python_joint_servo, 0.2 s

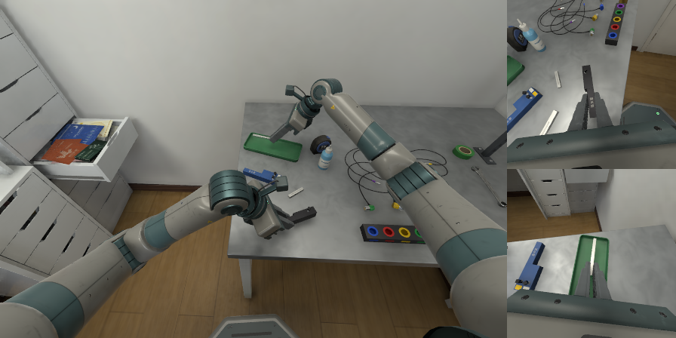R joints 55 25 -43 78 -111 80 -33, 758 -113 57, 21 50 -84, 92 -39 0, 7. L joints 36 12 -59 130 -139 95 12, 416 -111 50, 17 -55 -82, -95 -30 1, 16. Torso joints 684. Camera 134 -4 606, 65 -3 -76, -5 -100 0
right.servo_j([0.965, 0.434, -0.758, 1.356, -1.940, 1.398, -0.569])
right.gripper.move(0.007)
left.servo_j([0.637, 0.214, -1.029, 2.278, -2.418, 1.664, 0.217])
left.gripper.move(0.016)
torso.move(0.684)

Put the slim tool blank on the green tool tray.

right.servo_j([0.959, 0.434, -0.759, 1.357, -1.946, 1.389, -0.570])
right.gripper.move(0.000)
left.servo_j([0.636, 0.217, -1.026, 2.282, -2.417, 1.660, 0.217])
left.gripper.move(0.000)
